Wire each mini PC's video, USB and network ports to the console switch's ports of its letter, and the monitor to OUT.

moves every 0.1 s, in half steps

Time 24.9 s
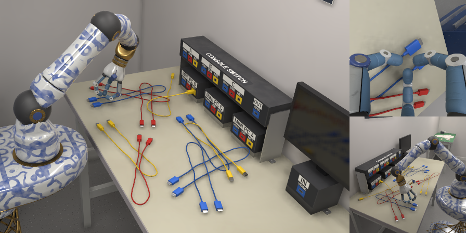C532 R443722618460588477418476552019t500482633i515509633m485509632e455626564

R492526493497500505500
R493520495
R495518497
R495516497
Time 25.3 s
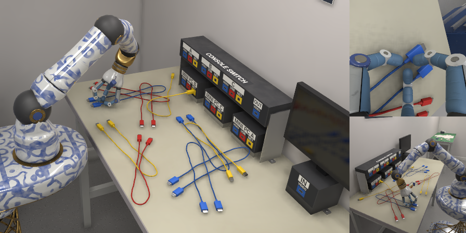C532 R441727617457587475419475553019t500482633i515509633m485509632e457629565

R495514497
hold
hold
R496506498
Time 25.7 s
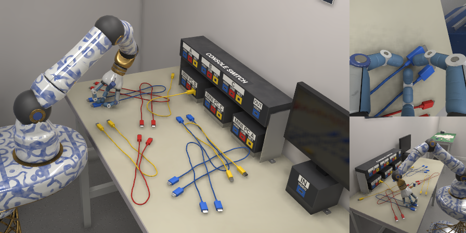C532 R441728617458587475419476553018t500483632i515509633m485509632e457629566

R495508497t500502501i497498500m502498501
R495508497500500503500t500504501i495497500m503497501
hold
R497508500t500504501i496497500m504497501
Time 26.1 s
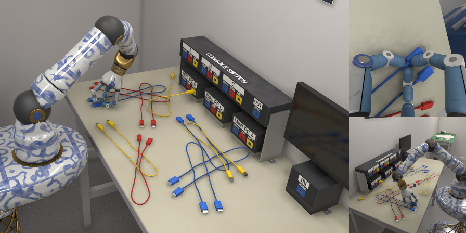C532 R440728616457587475419475553012t500487632i513508632m488507632e457629566

Rt500504500i496497500m504497500
Rt500504500m504497500
Rt500505500m505497500
Rt500505500m500500499
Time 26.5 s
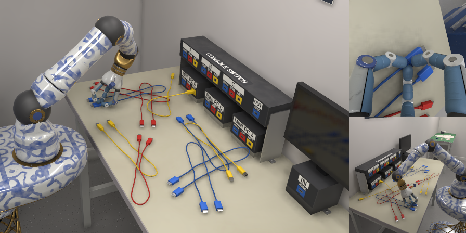C532 R440728617457587475419475553007t500490633i514507633m491505634e457629566

Rt500500499i495498500m500500499
Rt500499499
Rt500504498i496498498m505497498
Rt500508496i491495495m510494494
Rt500512493i487493491m514492489
Rt500511492i487492491m514491488
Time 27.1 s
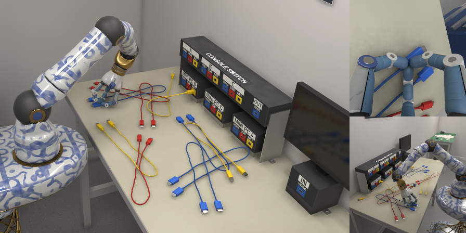C532 R440729617457587475419475553003t500492633i509505629m492506633e457629566

Ri491495495m513491489
R497500500i493496496m513490489
R497494500
R501484502
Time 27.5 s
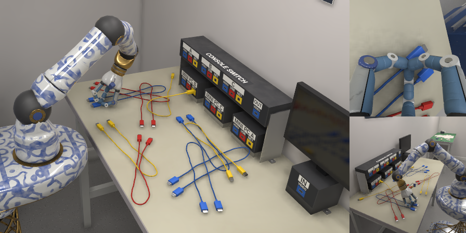C532 R440729617457587475419475553001t500493632i507504628m493507633e457629565

R505474503t500508495i496498498m509492492
R508462504
R509456505
R509458505m510492492
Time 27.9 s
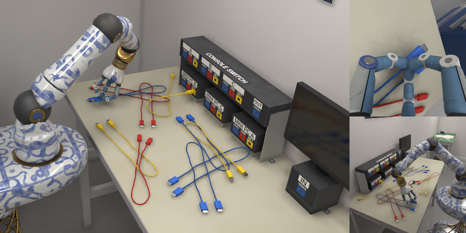C532 R442721617457587475419475553001t500493633i507504629m493507633e456626564

R508468504
R504482502
hold
hold
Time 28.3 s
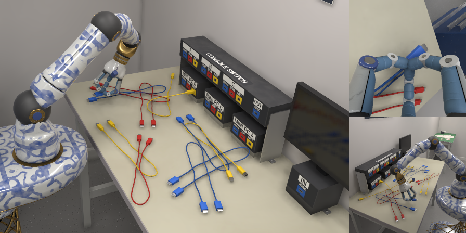C532 R443717618457587475419475553001t500493633i507504629m493507633e455625563

hold
hold
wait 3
R502482499
R503466500500504500500
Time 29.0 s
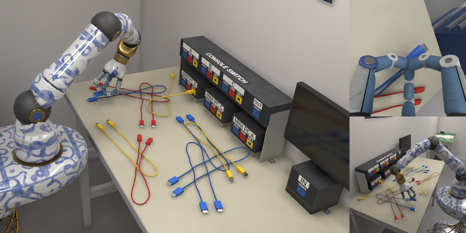C532 R443716618457587475419475553001t500493633i507504629m493507633e454625563

R514464504500522500500
R525472509498542501500
R537484511497560500500
R541496513497570500500
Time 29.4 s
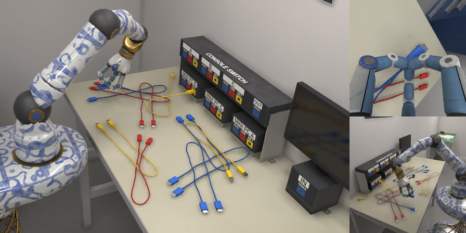C532 R447710620452587487436476573001t500493633i507504629m493507633e454621558

R542500515498574501500t500509494i495497497m511491491
R544500514498574504500t500510493i493496496m512490489
R542500515500574503500t500511492i492495495m513489488
R542502515498574501500i491495494m514489487
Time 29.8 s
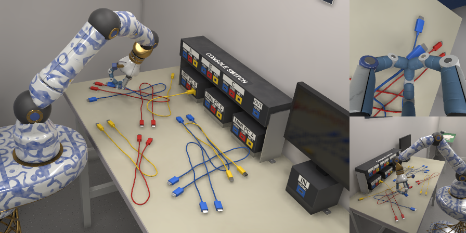C532 R456710624450586512484477596000t500493633i507504629m493507634e454619552

R542500515498576501500
R542500515500576503500
R541500516501574502500
R541500516501574502500
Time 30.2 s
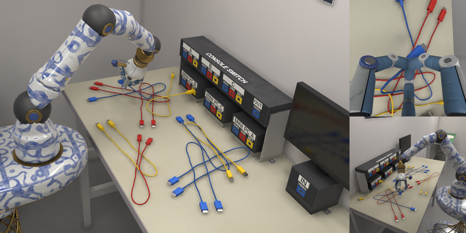C532 R466710628463585536537478590000t500493633i507504629m493507634e451614548

R539500517501574502500
R538500516501574502500
R538500516501574502500
R536500517501574502500
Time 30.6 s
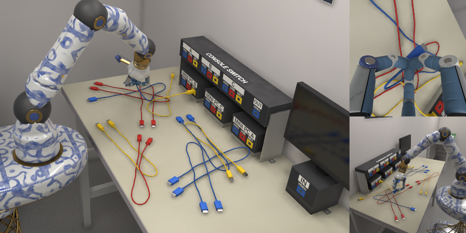C532 R475711632486585551579479557000t500493633i507504629m493507634e445610547

R539500520502576503500
R537500521502574503500
R537500521501574502500
R536502520501576502500
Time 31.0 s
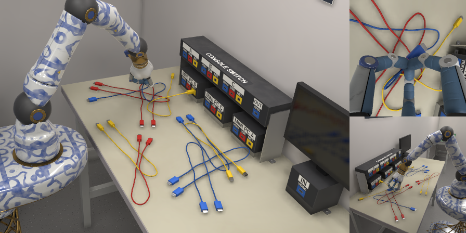C532 R484711636513584552598481507000t500493633i507504629m493507634e437608553

R535502521502574499500
R539500523502574499500
R541500526502572499500
R542504528502568499500
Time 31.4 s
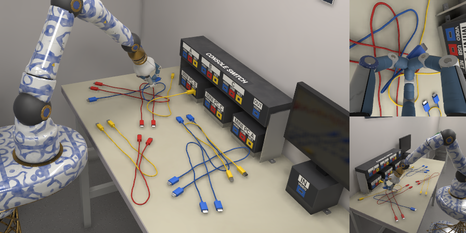C532 R493712640537584539588483455000t500493633i507504629m493507634e423611570

R546508530502554496500
R548514531500538497500
R548522528499520498500
R547526527
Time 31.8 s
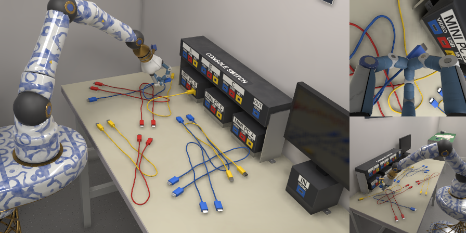C532 R504714646547584527570483431000t500493633i507504630m493507634e417622586

R543524522500502497500
R534520517
R517512509t500510493i493496495m512490489
Rt500508494i495497497m510491491
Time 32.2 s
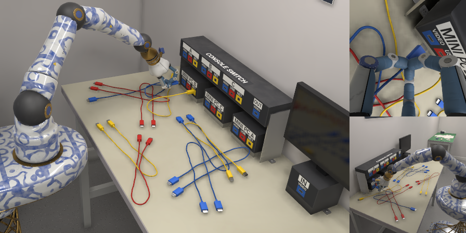C532 R511719650548584527569482430000t500493633i507504630m493507634e422629590

R500498500
hold
R501500502
R504500502
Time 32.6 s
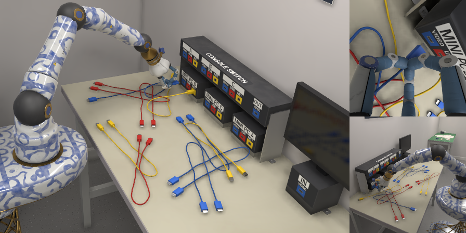C532 R511719650548583527569482430000t500493633i507504630m493507634e422629590

R508502504
R509502505
R509502505
R511500504
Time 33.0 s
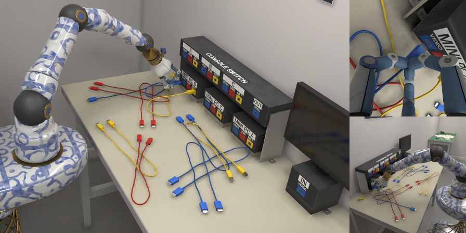C532 R513719651548583527569482430000t500493633i507504630m493507634e424630591

R510502503
R510504503
R510504503
R511502501
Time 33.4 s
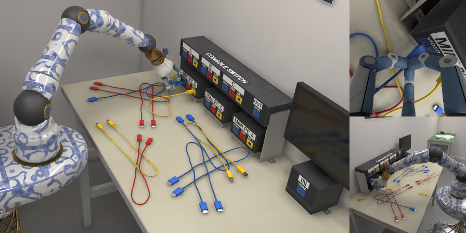C532 R515720651548583527569482430000t500493633i507504630m493507634e426632592

R510500503501498502500
R511498504502498503500
R514498504502498503500t500510493i494496496m512490490
R515498506502498503500t500511492i493496494m513489488
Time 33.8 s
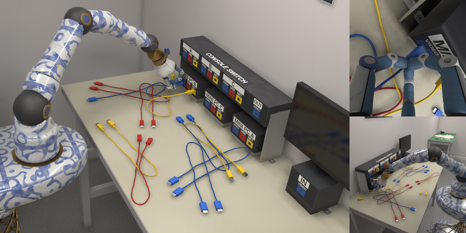C532 R516720652546584528571484431000t500493634i507504629m493507634e428632591

R516498508t500512491i492495494m515489487
R519498508
R522498508
R526498507
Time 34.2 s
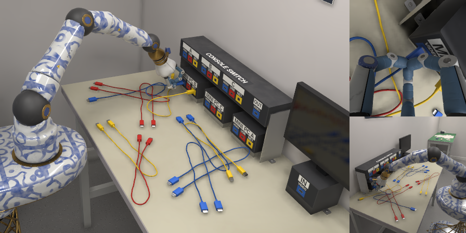C532 R517720653545585529571485431000t500492634i506503629m492505634e430633591

R503502500500500500500
hold
hold
hold
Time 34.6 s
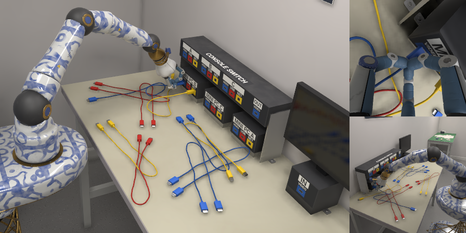C532 R517720653545585528571485431000t500493633i506504629m493506634e430633591

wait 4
R507502502
R511502504
R515500506
R519500508
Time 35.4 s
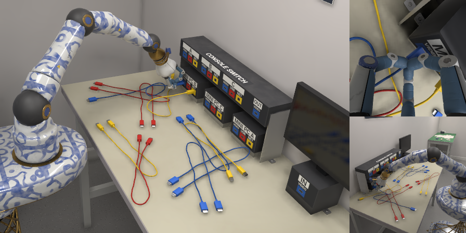C532 R517720653545585528571486431000t500492634i506503629m492506634e430634591

R522500508
R526502510
R530502512
R532500515
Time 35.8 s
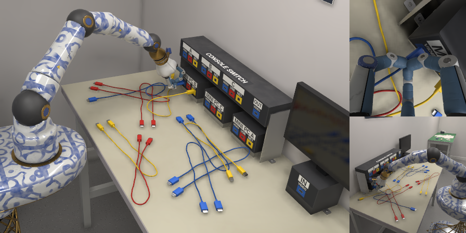C532 R517720653544585528571486431000t500492633i506503628m492505634e431635591

R535500515
R505504503500500500500
R504502502502500499500
R507504502
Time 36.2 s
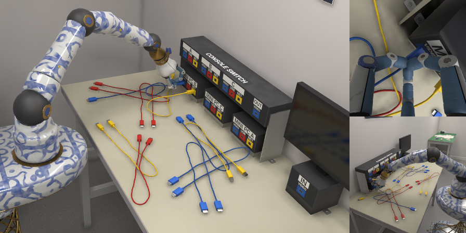C532 R517720653544585528571486432000t500492633i506503629m492505634e430633591

hold
hold
hold
R514500504502500499500
R518500506503500498500
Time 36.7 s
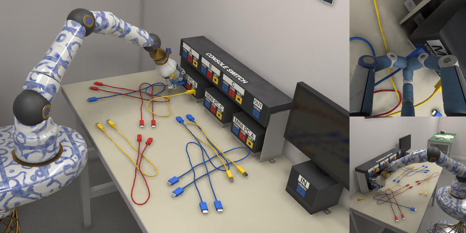C532 R517720653544585529571486432000t500492633i506503629m492505634e430633591

R522500508
R526500510
R529500510
R533500512
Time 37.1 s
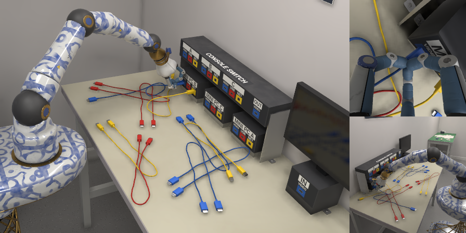C532 R517720653544585529572486432000t500491633i506503628m492505633e431634591

R537500514502500496500
R541500516
R542500518
R546500520
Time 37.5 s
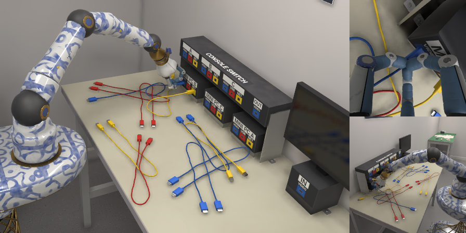C532 R518720653544585529572485432001t500491632i506502628m492504633e431635591

R508508504500500500500
hold
hold
R514506504
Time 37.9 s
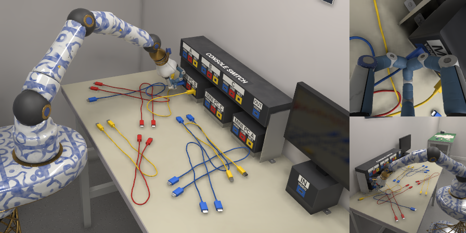C532 R517720653544585529572485432000t500492633i506503628m492505633e431633591

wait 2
R511506504
R510504503
R507504502
R507502499500496500500
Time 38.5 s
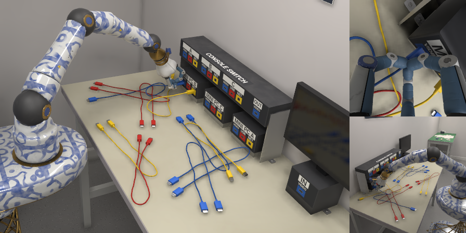C532 R517720653544585529572485432000t500492633i506503628m492505634e431633591

R508500497500492500500
R509498495500490500500
R509496495500492500500
R510496500
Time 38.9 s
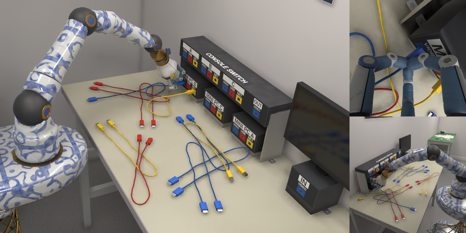C532 R517720652542585531576485437000t500492633i506503629m492505634e432632588

R514498502500498500500
R517500505
R519500508
R523500510
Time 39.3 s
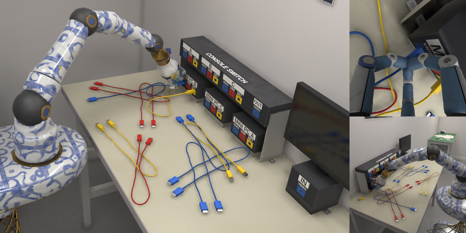C532 R518720652542585531577485438000t500492633i506503629m492505634e434632588

R524500511
R528500513
R504502502502500499500
hold
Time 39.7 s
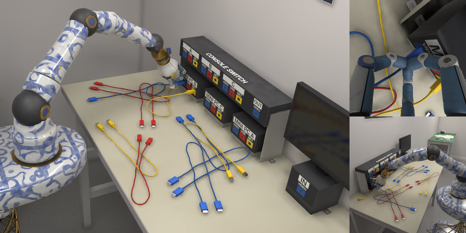C532 R518719652542585532577485438000t500492633i506503629m492505634e433632588

hold
hold
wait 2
R507500502t500511492i493496495m513491488
R504500502t500503496i499500499m505496494
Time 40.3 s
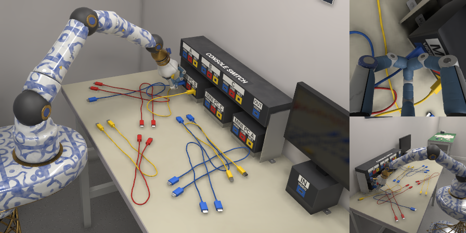C532 R518720652542585532577485438000t500492633i506503629m492505634e433631588

R499498498t500494499i506504503m496501498
R491496495t500491499i509505504m493503499
R478488489t500491500i509505504m492503500
R468476482m495503501
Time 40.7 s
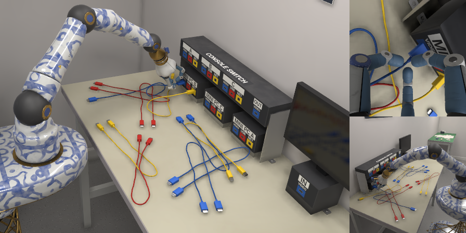C532 R515718651542585532577485438017t500483632i514508632m486508632e432629587

R455460475t500498500
R441450470498494501500i500501500
R430458476497470502500t500501500
R423470487492444503500
